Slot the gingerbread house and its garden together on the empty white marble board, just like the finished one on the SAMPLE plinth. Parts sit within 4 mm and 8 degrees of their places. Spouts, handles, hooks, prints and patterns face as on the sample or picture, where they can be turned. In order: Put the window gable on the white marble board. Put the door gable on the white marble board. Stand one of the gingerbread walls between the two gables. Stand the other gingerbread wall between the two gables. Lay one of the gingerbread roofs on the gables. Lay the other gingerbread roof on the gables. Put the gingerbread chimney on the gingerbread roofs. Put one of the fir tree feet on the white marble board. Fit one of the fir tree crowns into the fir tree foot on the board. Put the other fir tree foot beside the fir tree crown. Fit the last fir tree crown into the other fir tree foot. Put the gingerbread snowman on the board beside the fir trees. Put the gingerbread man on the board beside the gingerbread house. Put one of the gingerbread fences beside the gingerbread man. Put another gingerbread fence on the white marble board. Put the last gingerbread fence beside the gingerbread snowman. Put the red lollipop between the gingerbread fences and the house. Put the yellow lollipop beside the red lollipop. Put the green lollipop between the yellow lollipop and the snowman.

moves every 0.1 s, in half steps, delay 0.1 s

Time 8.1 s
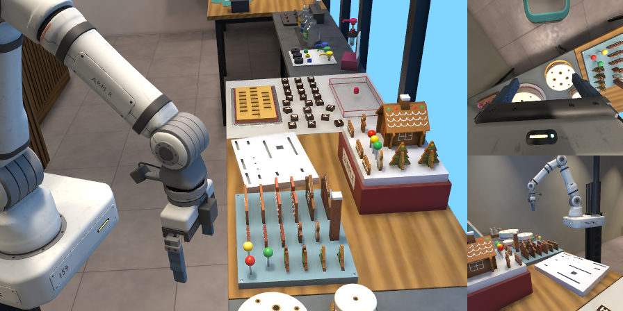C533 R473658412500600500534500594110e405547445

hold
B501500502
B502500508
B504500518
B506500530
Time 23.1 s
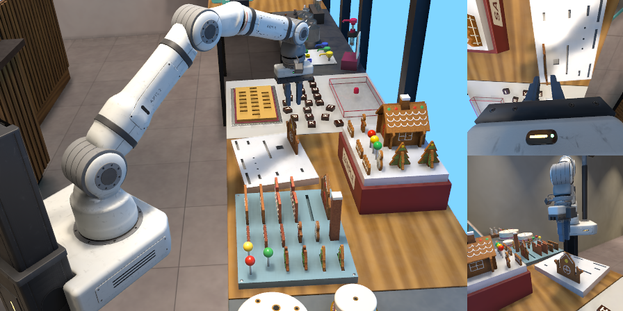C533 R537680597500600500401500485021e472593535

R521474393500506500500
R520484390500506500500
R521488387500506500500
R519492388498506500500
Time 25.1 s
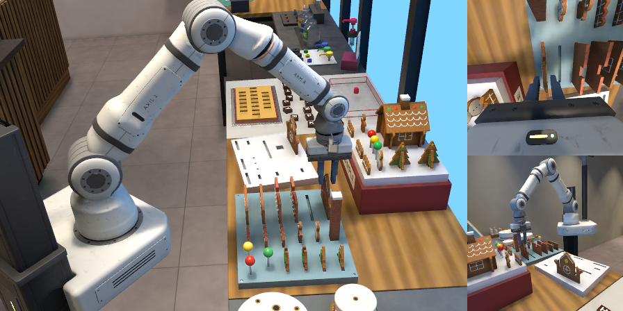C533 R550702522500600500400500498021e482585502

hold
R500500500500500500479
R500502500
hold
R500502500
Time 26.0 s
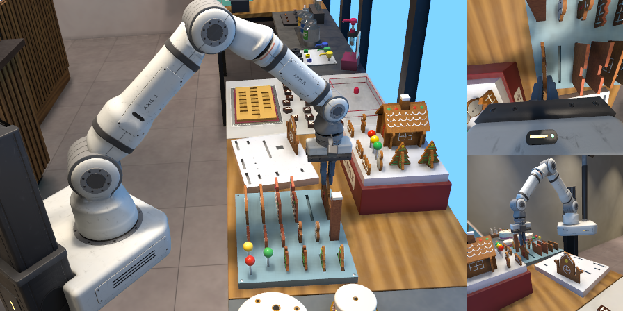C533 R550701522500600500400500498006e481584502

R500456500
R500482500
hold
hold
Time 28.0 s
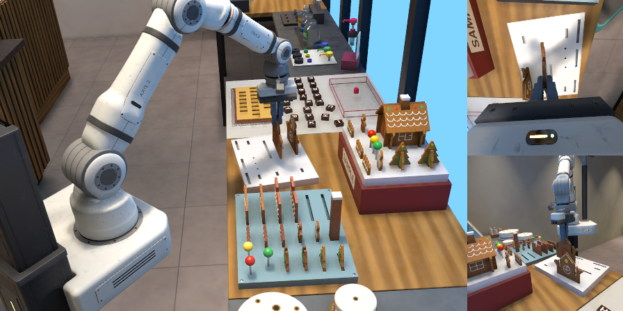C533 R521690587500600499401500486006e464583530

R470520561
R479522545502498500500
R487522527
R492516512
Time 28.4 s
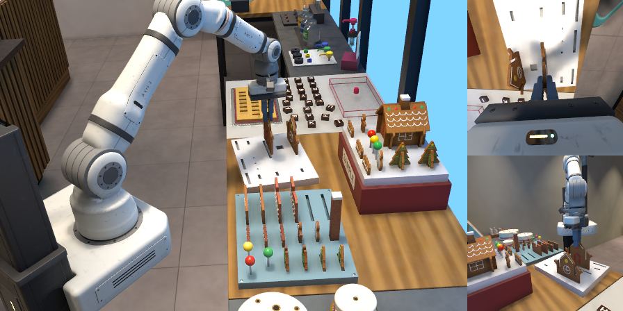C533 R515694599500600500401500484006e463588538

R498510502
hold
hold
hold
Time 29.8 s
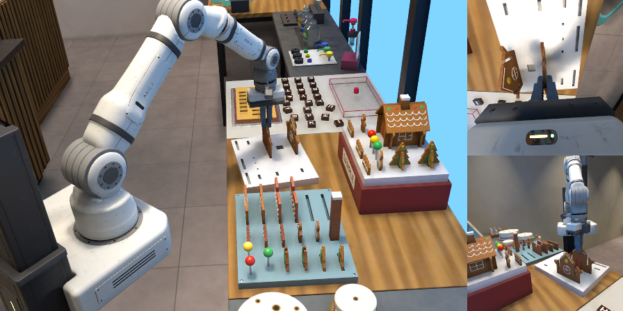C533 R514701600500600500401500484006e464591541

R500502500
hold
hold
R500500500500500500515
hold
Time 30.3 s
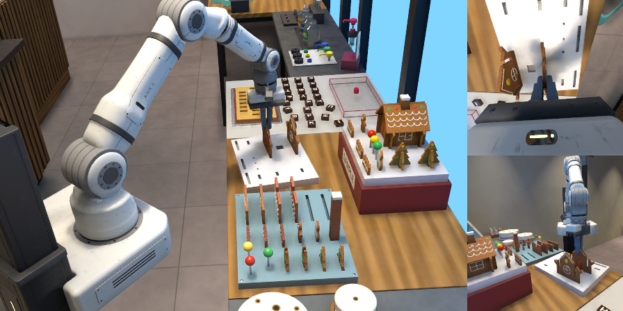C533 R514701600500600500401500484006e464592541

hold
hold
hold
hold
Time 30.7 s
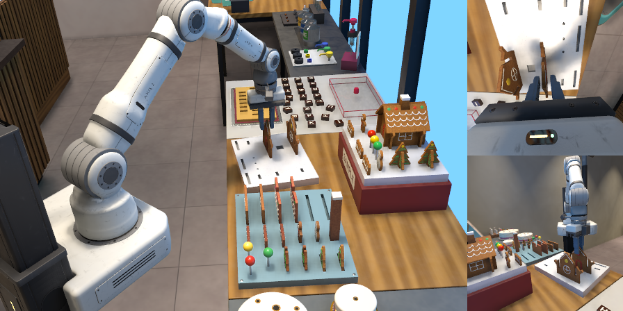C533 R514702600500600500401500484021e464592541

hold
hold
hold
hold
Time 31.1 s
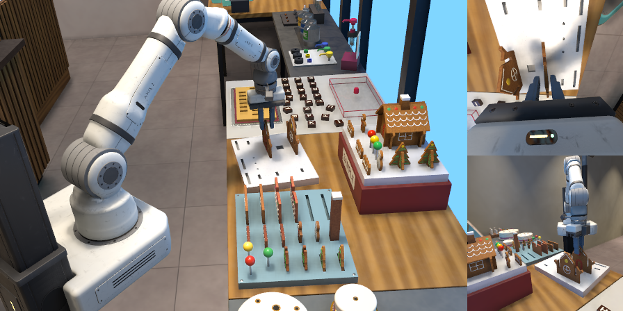C533 R514702600500600500401500484021e464592541

R500464500
R500428500
R500406498
R498412488
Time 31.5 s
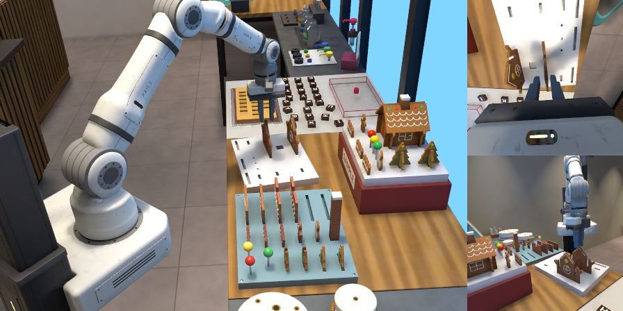C533 R514692600500600500401500484021e463589539

R492436463
R483464430500502500503
R476488405500506500500
R474502395500506500500
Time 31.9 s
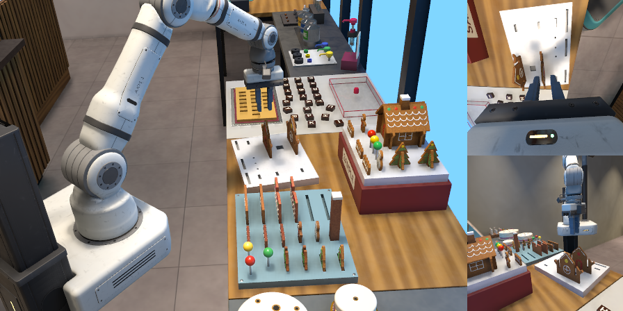C533 R512681590501600500401501485024e458580531

R475510393498506500500
R475514393498506500500
R473520393500506502500
R473522391500506502500
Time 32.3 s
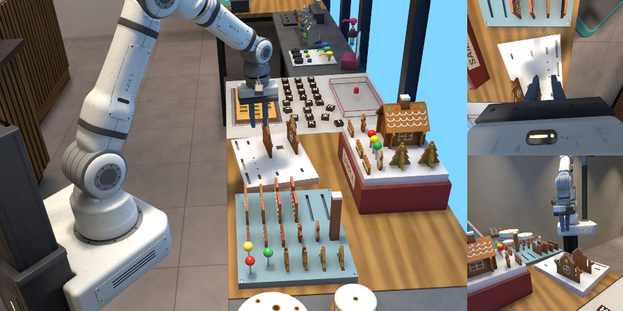C533 R507683567500600500401500490024e453570519

R475526393498506500500
R476530395
R476534397498506500500
R477538399500506500500
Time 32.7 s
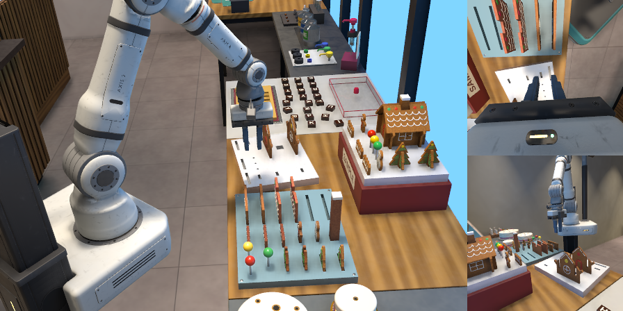C533 R501689545500600500400500493024e449565509

R477548403500506500500
R479556408498506500500
R483566430
R488574453
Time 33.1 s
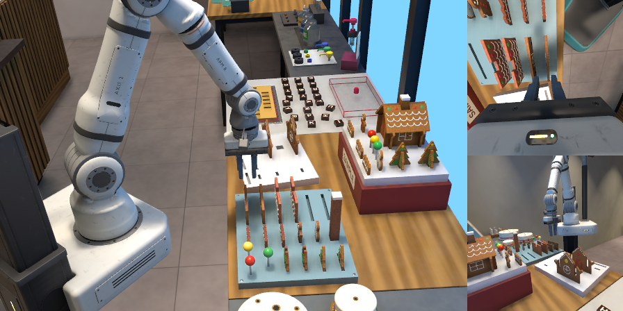C533 R497700525500600500400500498024e451564502

R494572479
R498562492
R500544500
R500528500
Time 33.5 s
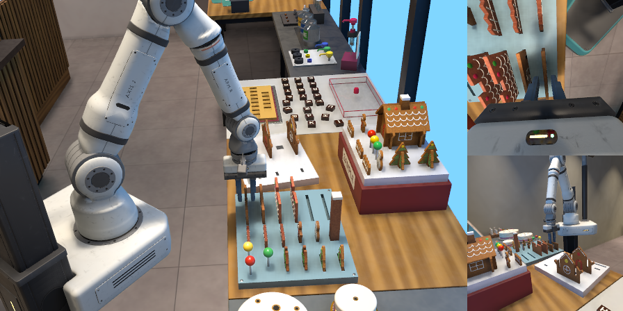C533 R496714521499600500400499498024e461570505

R500512500
R500504500
hold
hold
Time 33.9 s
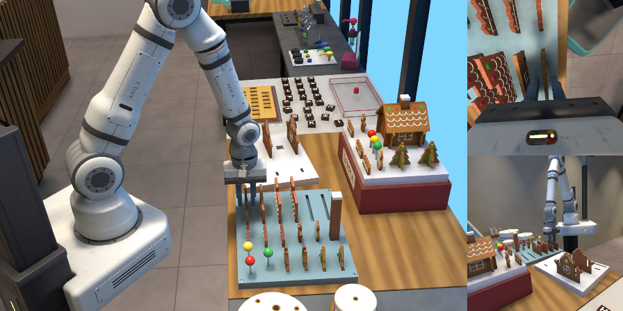C533 R496717521500600500400500498024e465572506

R498502500500500500476
hold
R498504500
hold
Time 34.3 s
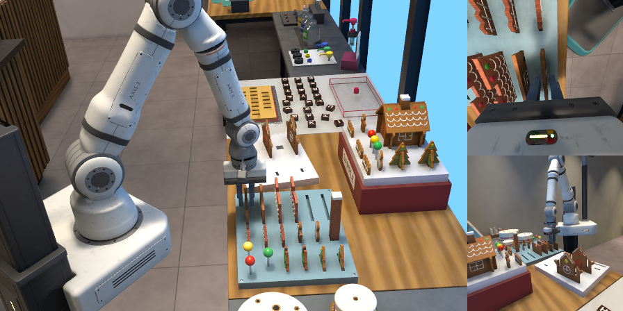C533 R496717521500600500400500498014e465572507

R500502500
hold
hold
R500472500
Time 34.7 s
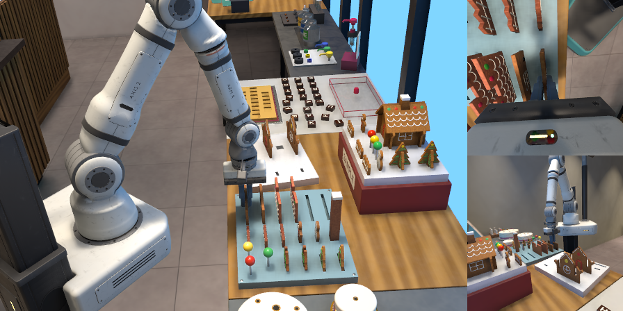C533 R496717521500600500400500498007e465573507

R500450500
R500456500
hold
hold
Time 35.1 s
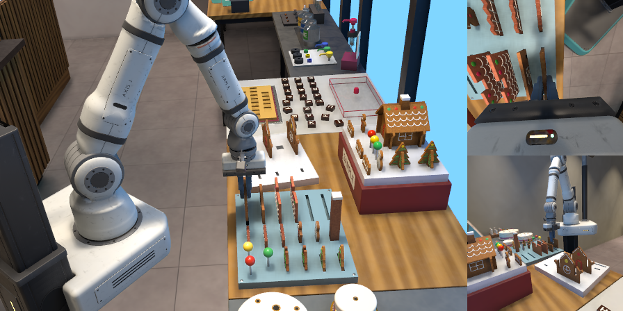C533 R496710521500600500400500498007e459568504

R500500500
hold
hold
R505478515500506500500
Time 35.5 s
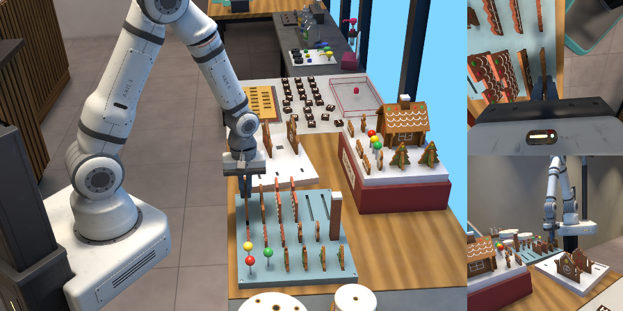C533 R496710521500600500400500498007e459568504

R509456531500512500500
R515446550500522500500
R520448565500532500500
R524452575500536500500
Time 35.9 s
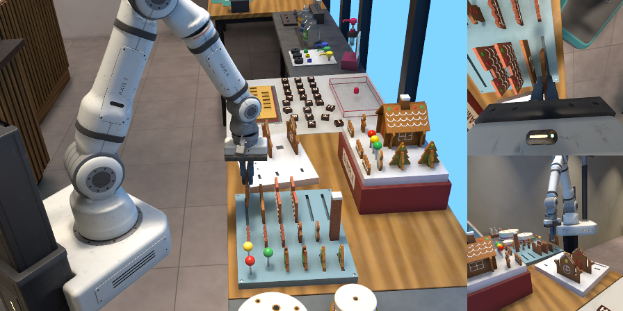C533 R498702529500600499400500510007e454566504

R522454577502536500500
R525458579502538500500
R525460581500538500500
R525464581500538500500
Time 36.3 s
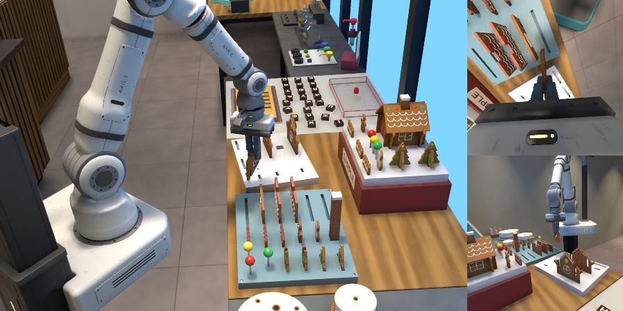C533 R503692545500600500407500536007e451566508

R525464581500538500500
R526466583502538500500
R526468584502536500500
R526470584500536500500
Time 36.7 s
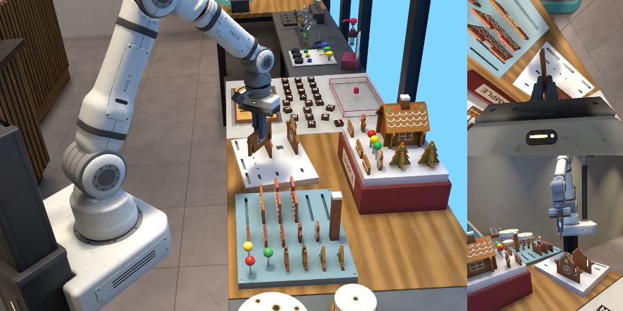C533 R508685562500600500420500560007e453568515

R526474583500538500500
R526478584502538500500
R526480586502536500500
R526484586500536500500
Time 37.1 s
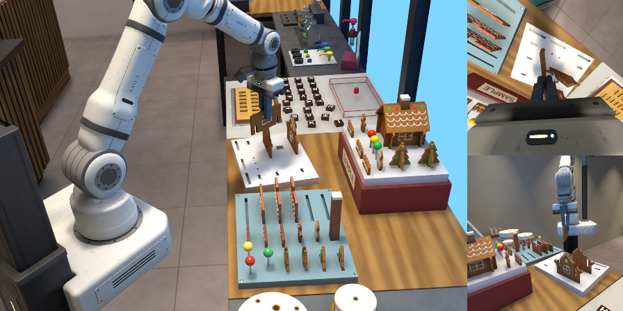C533 R514680580500600500439500579007e456574523

R526490586500538500500
R527498588500538500500
R526508586502538500500
R525526579502536500500
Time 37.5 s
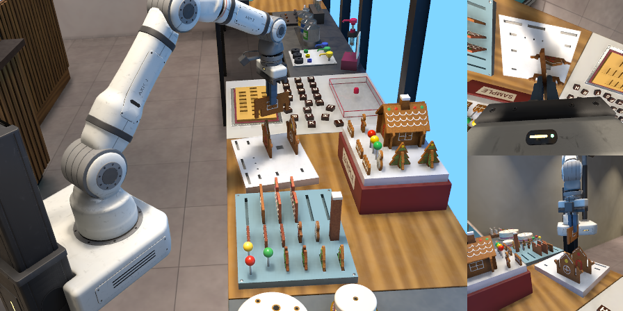C533 R519678598499600499462501593007e461583534

R520540567502532500500
R514550546500524500500
R507550525500514498500
R504538509502506498500
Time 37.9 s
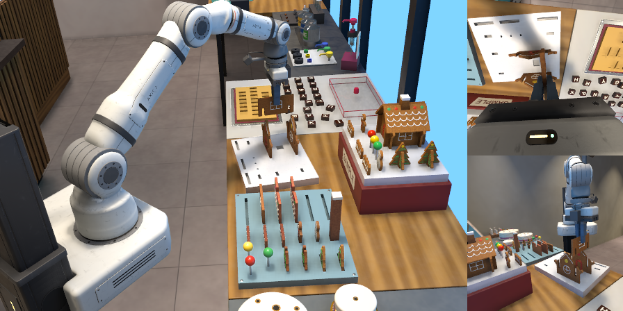C533 R523687611499600499482501598007e466597544

R500524502
R500512500
hold
R500500498
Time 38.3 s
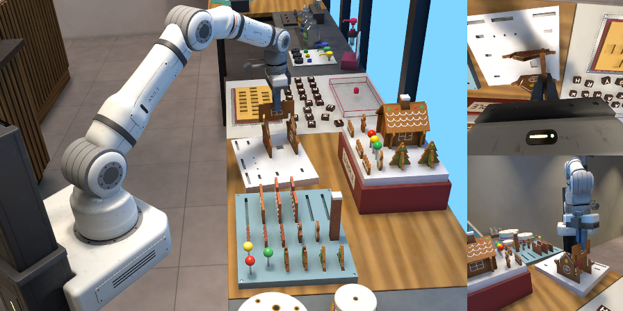C533 R523691612500600500484500599007e467599546

hold
hold
R500502500
R498506500
R498512500
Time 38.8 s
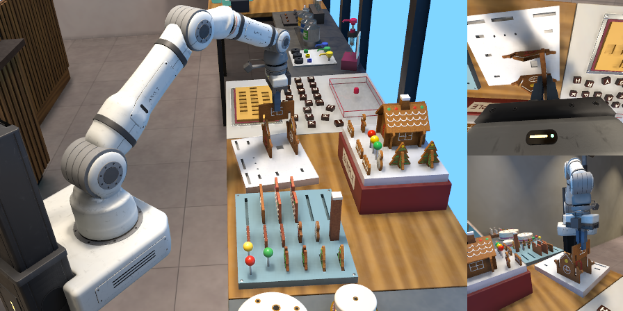C533 R523692611500600500484500599007e467600546

R500518500
R500524500
R500528500
R500532500
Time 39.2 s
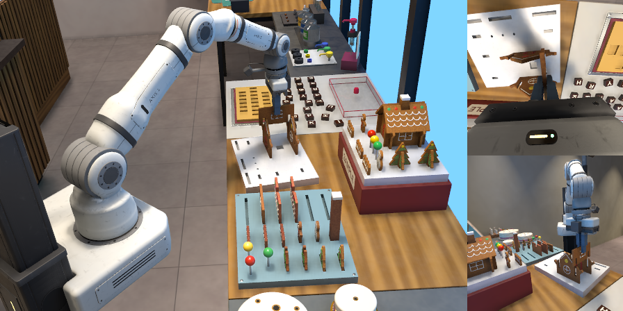C533 R523695612500600500484500599007e468601546

R500536500
R500538498
R500538498
R500538500
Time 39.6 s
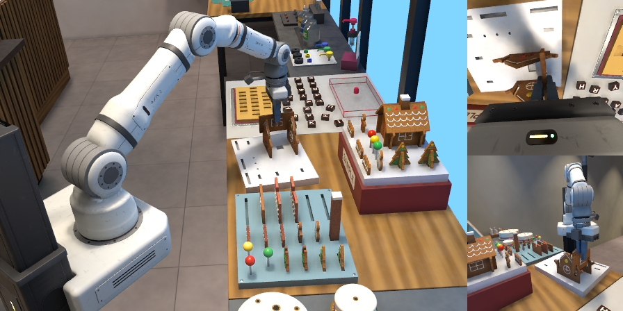C533 R523703612500600500484500599007e469604548

R500538500
R500532500
R500524498
R500514498
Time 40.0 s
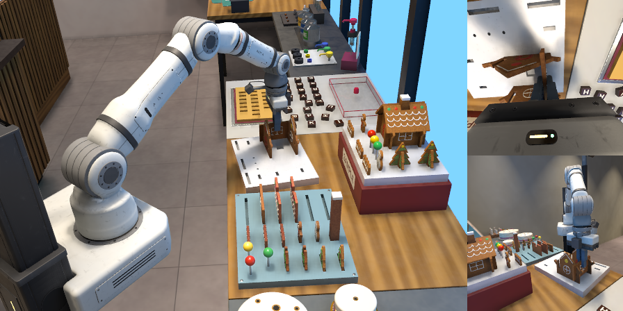C533 R523711612500600500484500599007e471608550

hold
hold
R500500500500500500515
hold
hold
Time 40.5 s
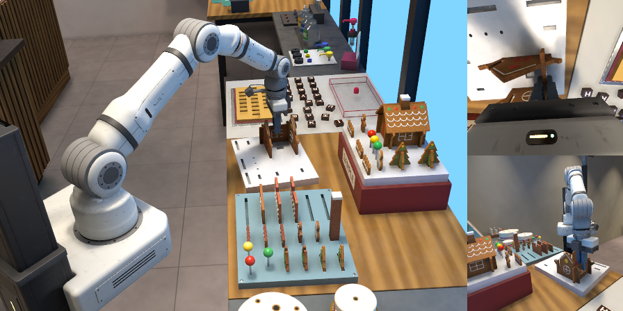C533 R523712612500600500484500599007e471609550

hold
hold
hold
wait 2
R500464500
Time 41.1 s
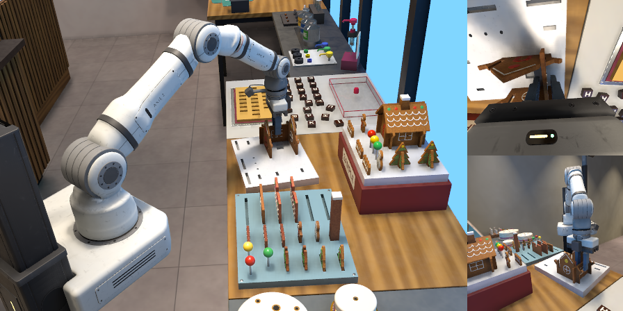C533 R523712612500600500484500599022e471609550

R500428498500498500500
R498402488500490500500
R495402475500480500500
R492412455500470500500
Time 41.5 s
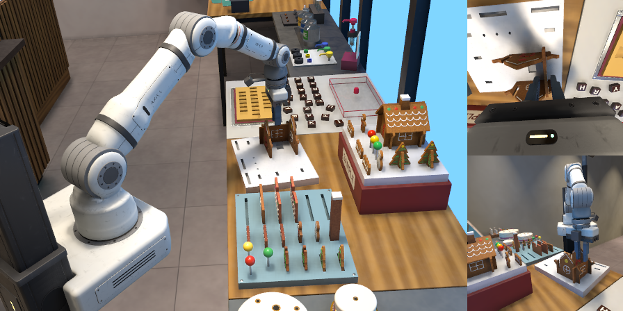C533 R523700611500600500481500598022e469602547

R488428435498464500500
R485444419498462500500
R484456413500462500500
R482468406500462500500
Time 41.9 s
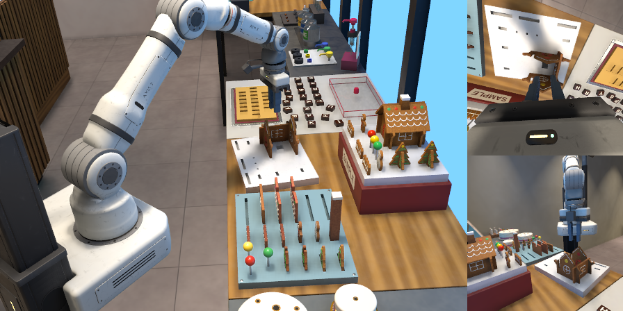C533 R521685598500600500458500591022e464588537

R482478404500462500500
R481488402498462500500
R481494402498462500500
R481500402498462500500
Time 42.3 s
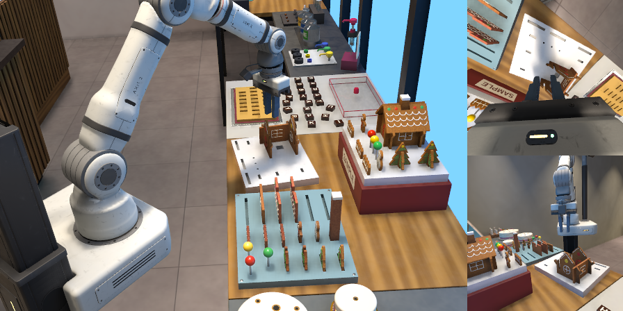C533 R517680579500600500435500576022e458575524

R481506402500462500500
R482514404500462500500
R482518404498462500500
R484524405498462500500
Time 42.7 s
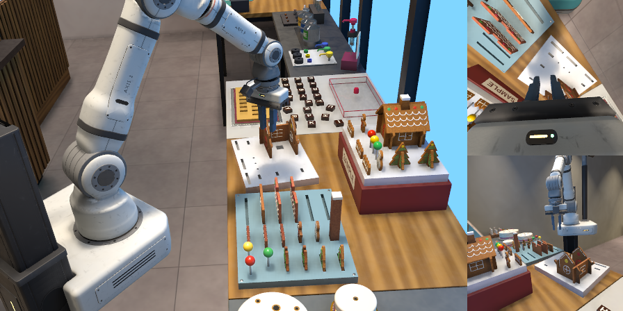C533 R513682556501600501415500552022e453567510

R484532405498462500500
R483540410500462500500
R482548414500462500500
R485558421498462500500
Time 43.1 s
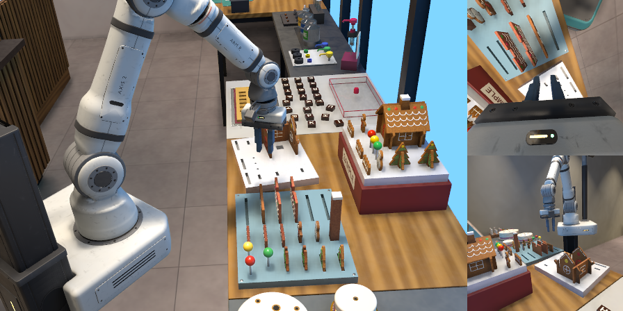C533 R510688539500600500405500530022e452565505

R488566431498462500500
R491576447500468500500
R492580463500476500500
R496574480498486500500
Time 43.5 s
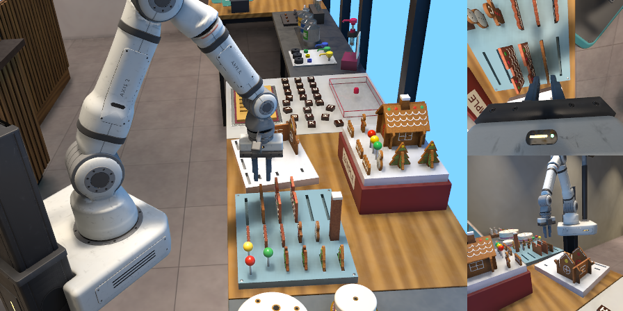C533 R507702524500600500400500505022e458567502

R499562494
R500544498
R500528500
R500514500
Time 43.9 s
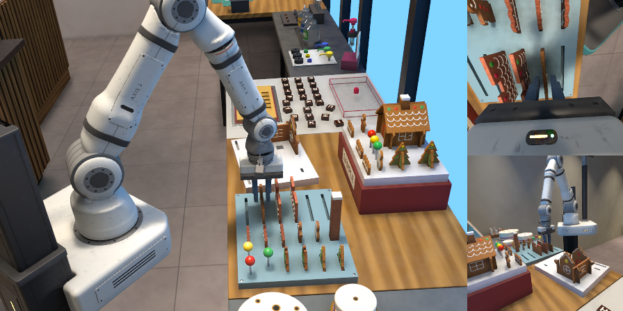C533 R506715522500600500400500498022e468574505

hold
hold
hold
hold
R500498500500500500479
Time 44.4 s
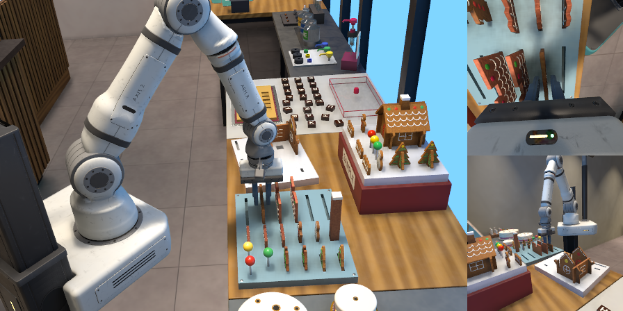C533 R506717522500600500400500498022e469575506

R500500500
hold
hold
hold
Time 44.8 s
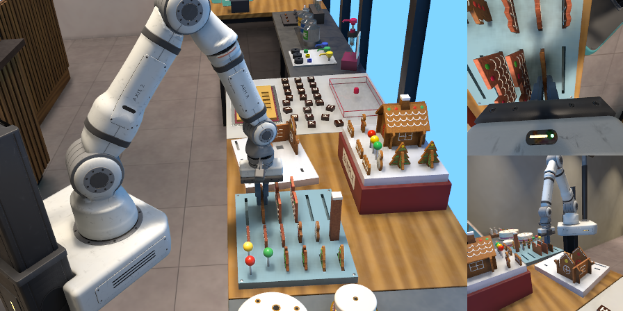C533 R506717522500600500400500498007e469575506

hold
hold
R500502500
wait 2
R500474500
R500452500
R498458500
R500482500
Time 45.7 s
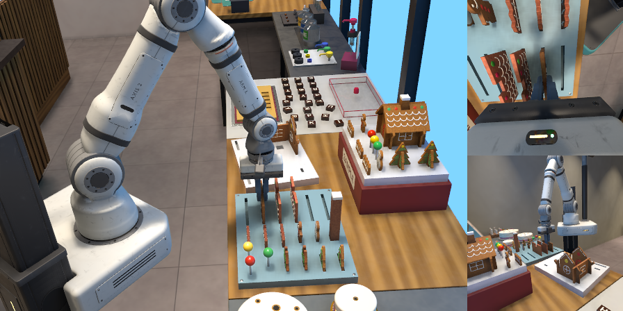C533 R507712522500600500400500498006e466572504

R502498500
hold
hold
hold
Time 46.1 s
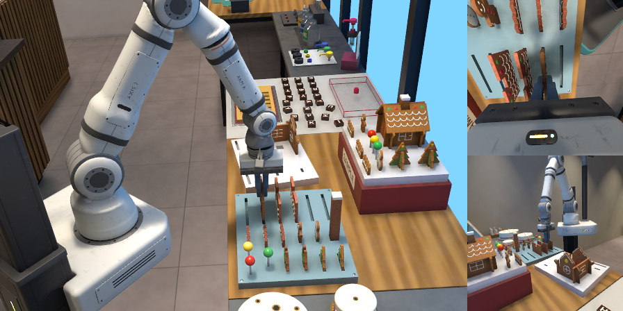C533 R506710522500600500400500498006e464571504

R504480518500506500500
R509460533500516500500
R514454548500526500500
R515462554500534500500
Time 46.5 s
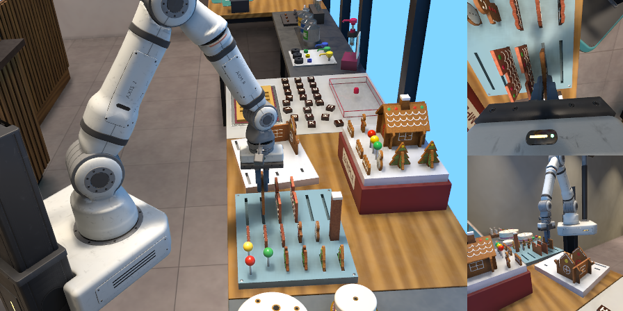C533 R507706525500600500400500504006e462570504

R517470560500540500500
R517474560502540500500
R517476562502540500500
R517476562500540500500
